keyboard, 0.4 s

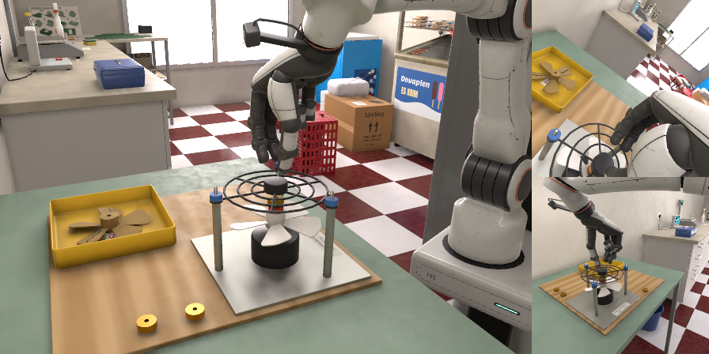R 18 252 720, -1 100 0, -39 -1 92, 33, tips 21 40 176, 34 94 178, 9 94 178, -14 57 93, -30 55 85. Base. Camera 1272, 0 37 93, 100 0 0

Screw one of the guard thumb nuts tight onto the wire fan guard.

> d10 w78 q15 x13 thumb 2 11 -2 index 0 -5 -1 middle 0 -6 -2 ring 0 1 -3 little -1 1 -3
